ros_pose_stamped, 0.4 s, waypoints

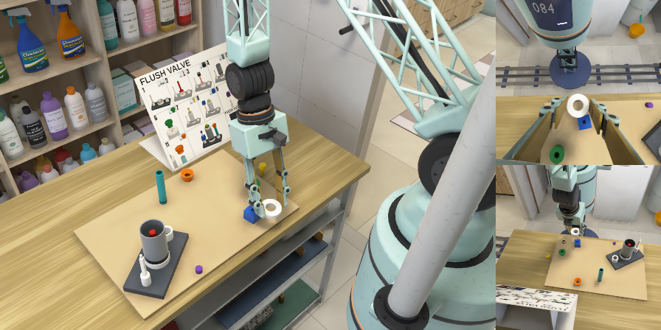R 407 74 99, -30 2 -95, 16 99 -3, 57. Camera -122 676 946, 53 -52 -67, -68 -74 3
pose: {position: {x: 0.4074, y: 0.0745, z: 0.0993}, orientation: {x: -0.079, y: -0.985, z: 0.002, w: 0.155}}
gripper: {position: 0.0566}

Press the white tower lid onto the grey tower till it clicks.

pose: {position: {x: 0.4325, y: 0.1555, z: 0.1534}, orientation: {x: -0.303, y: -0.945, z: -0.026, w: 0.117}}
gripper: {position: 0.0475}
